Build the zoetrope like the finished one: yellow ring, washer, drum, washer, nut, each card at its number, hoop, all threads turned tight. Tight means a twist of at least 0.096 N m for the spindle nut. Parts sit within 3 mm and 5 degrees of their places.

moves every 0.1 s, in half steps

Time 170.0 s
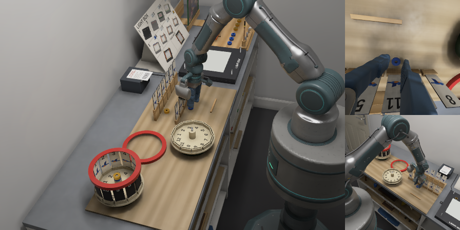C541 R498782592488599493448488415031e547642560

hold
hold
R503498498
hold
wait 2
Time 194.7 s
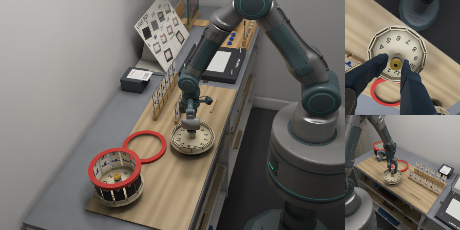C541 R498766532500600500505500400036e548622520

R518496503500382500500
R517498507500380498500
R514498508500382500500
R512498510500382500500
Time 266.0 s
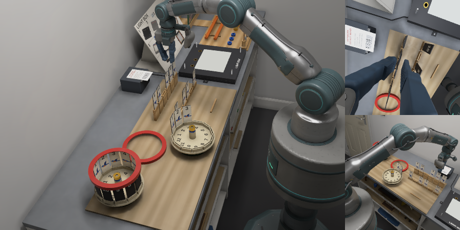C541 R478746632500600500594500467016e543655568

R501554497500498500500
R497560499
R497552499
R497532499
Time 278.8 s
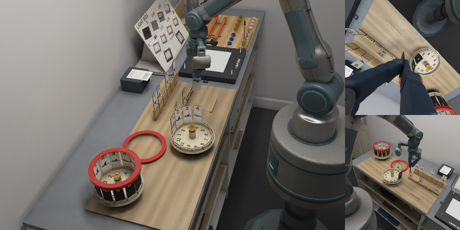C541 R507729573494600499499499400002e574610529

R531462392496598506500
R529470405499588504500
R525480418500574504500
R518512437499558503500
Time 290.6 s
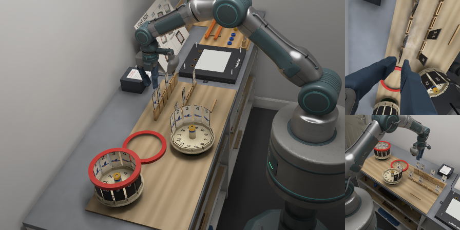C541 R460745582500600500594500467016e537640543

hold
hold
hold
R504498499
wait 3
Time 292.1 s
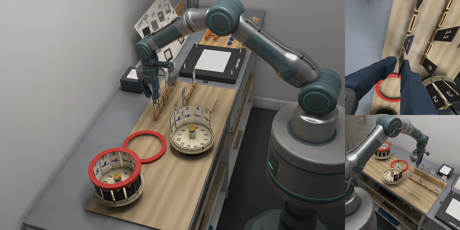C541 R459760582502600500595498468016e531649545

hold
R504496499500500500484
R502496499
hold
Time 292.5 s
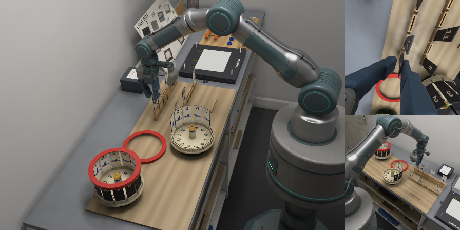C541 R459760583502600500595498467016e531649545

hold
hold
R503496497
hold
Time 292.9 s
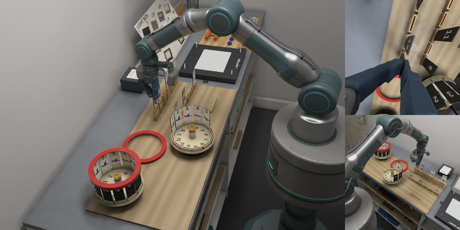C541 R459760583502600500595498467002e531649545

hold
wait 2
R503482497
R503466497
R501446497
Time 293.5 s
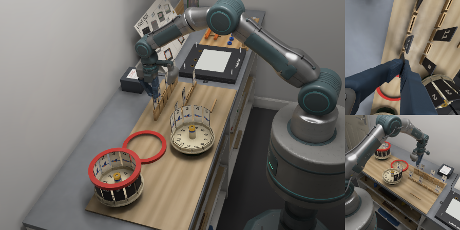C541 R459757582502600500594498467002e532647545

R502434499
R505418496500502500500
R508412493500510500500
R524422479500530500500
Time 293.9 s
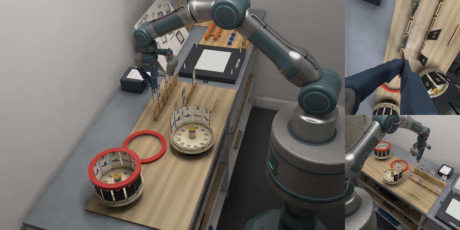C541 R459743582502600500594498465002e536641543

R544442464498554501500
R566462447496580502500
R579474437497598502500
R587482432496608501500
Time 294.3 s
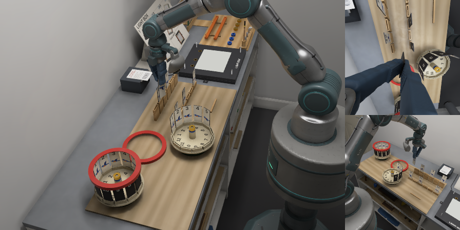C541 R471734573500600498565498424002e547628536

R586482431496610502500
R585482431496610502500
R586482432497608503500
R586482433499608504500
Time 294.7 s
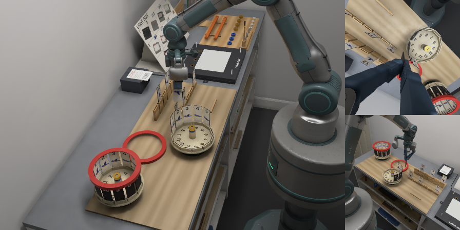C541 R488732560496600497495497400002e562615527

R587482433500608504500
R585482434500608502500
R583482436499606503500
R574484442500596503500
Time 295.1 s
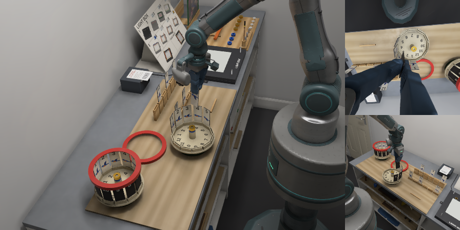C541 R505729547493600503428497430002e579607517

R567488451501582501500
R553504462502566501500
R541526469502552501500
R528562478500534500500
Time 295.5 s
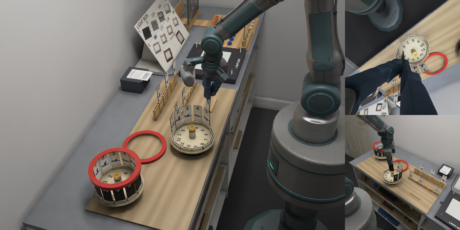C541 R516730539493600507404496472002e588604512

R518586487500520500500
R510588494500510500500
R507572497
R504548499
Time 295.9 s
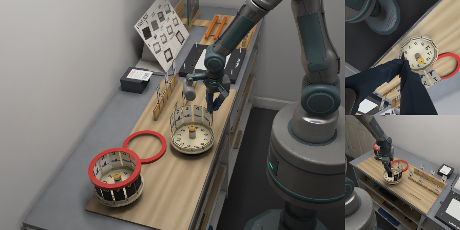C541 R518746537495600508402496482002e576607515

R504530499
R502512500
hold
R502498498
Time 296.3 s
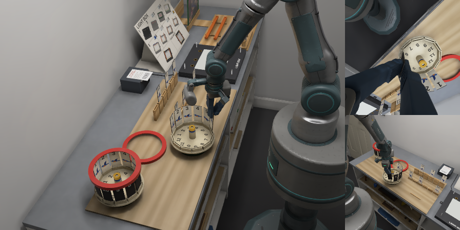C541 R518751537494600508402496481002e573609516

hold
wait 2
R503512505498502502500
R504524509495502503500
R505526507
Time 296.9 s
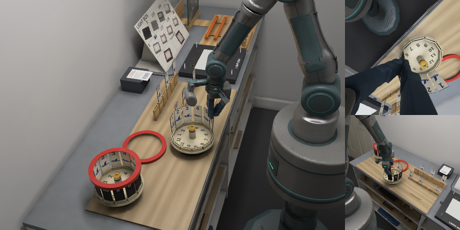C541 R518753538494600507402495482002e571609518

R502516502
R504508499
R507502497
R507498495500502500500
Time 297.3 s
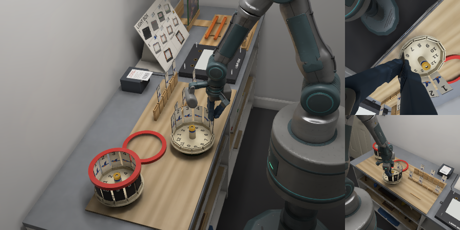C541 R519756538493600506402494482002e569610519

R503498494
R499504496500502498500
R498508498
R500506500498500498500
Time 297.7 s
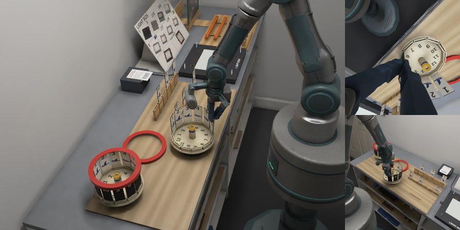C541 R519757538494600506401495484002e568611519

hold
R502498498
hold
hold
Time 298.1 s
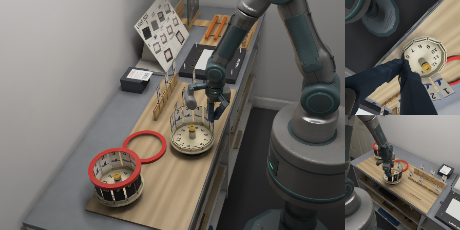C541 R518757538495600505401496483002e567611519

R499504504493500495500
R496510510487498492500
R496512511485498491500
R499508506490498496510
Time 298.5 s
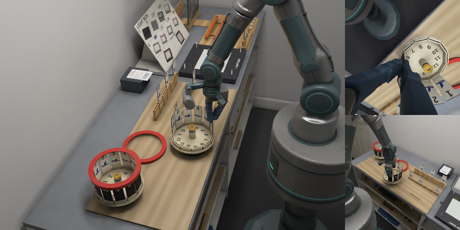C541 R518759539499600499402499483002e563614523

R502504502
R502500498500500500500
hold
hold
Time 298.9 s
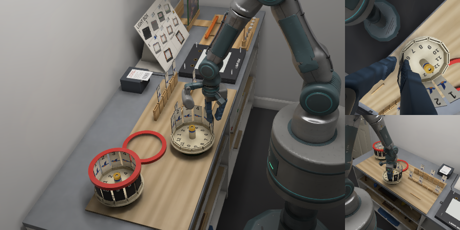C541 R518760540500600497402499482016e562614524

hold
hold
hold
R500484498
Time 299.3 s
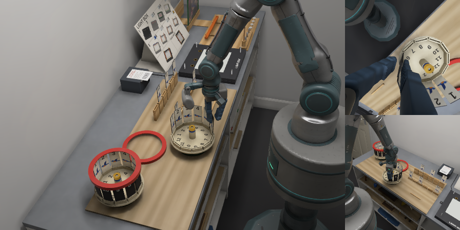C541 R518760540500600497402499482016e562614524

R498470498
R498454500500498500500
R499448504500496500500
R494452523500484500500
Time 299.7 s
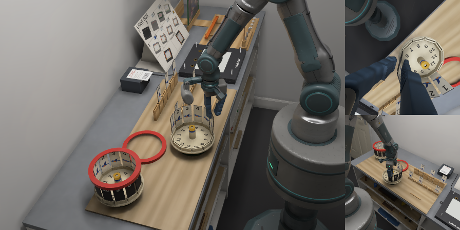C541 R517752540500600497402499481016e568611522

R487464546500466500500
R474478580500442500500
R466486605502424501500
R461490620502414501500
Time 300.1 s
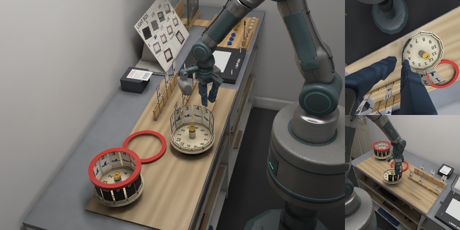C541 R512747554501600497415499448016e568612527

R462490624502412501500
R461490627503410500500
R460490625503410500500
R460488624503408501500
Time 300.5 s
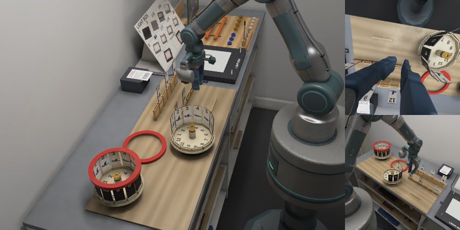C541 R504746579502600498461499408016e561619539

R459488624503408503500
R461488625503408503500
R460490624502410502500
R458490623502410502500
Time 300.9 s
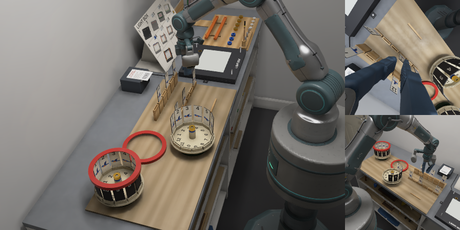C541 R495743605501600499523499403016e555629552

R458490624501410502500
R461488620502412501500
R463488615502416501500
R466490599502426501500
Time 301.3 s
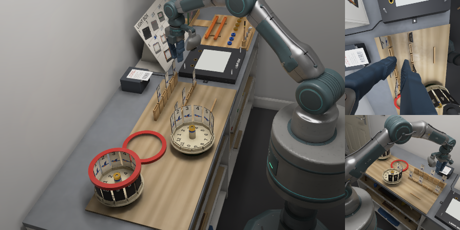C541 R487742630501600499575499433016e549646566

R472494583501436501500
R480502560501452502500
R485512540501468502500
R494518520503484501500
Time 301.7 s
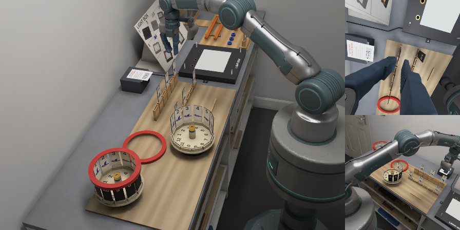C541 R482742644501600499593499464016e545662575

R498518507503494501500
R501510497
hold
hold
